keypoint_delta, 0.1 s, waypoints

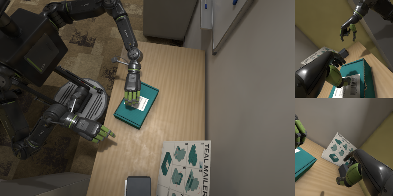R -148 714 115, 53 82 -22, 76 -58 -29, 39, tips 15 10 124, 15 84 125, 7 44 74, -10 40 66, -21 39 59. L -63 764 301, -4 87 -48, 7 48 87, 50, tips 15 -14 124, 21 -79 125, 4 -79 125, -12 -80 121, -28 -82 109. Base. Camera 1689, 4 93 37, 100 -4 0

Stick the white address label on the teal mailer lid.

R500500500503497499497503501t500500500i500500500m500500500r500500500l501499499 L505498506499502503498497496t500502500i500498500m500498500r500498500l500498500 B500500500
